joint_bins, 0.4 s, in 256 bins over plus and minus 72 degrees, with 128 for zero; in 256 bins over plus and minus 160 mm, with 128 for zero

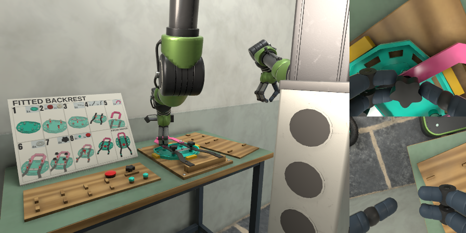R joints 30 -15 128 -37 -95 -120, 307 -426 223, 0 0 -100, 15 99 0, 23, tips 0 -20 129, 12 20 131, -12 20 131. L joints -24 6 76 12 -44 161, 515 8 46, 0 0 -100, 80 -61 0, 25, tips 0 22 129, 12 -20 130, -12 -21 131. Torso joints 797. Base. Camera -286 511 355, 80 -56 -19, -57 -82 0

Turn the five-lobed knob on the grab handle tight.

128 128 128 128 128 128 47 128 128 128 128 128 128 128 128 128 136 140 113 165 84 37 20 128 128 128 128 128 128 128 128 128 128 128 128 128
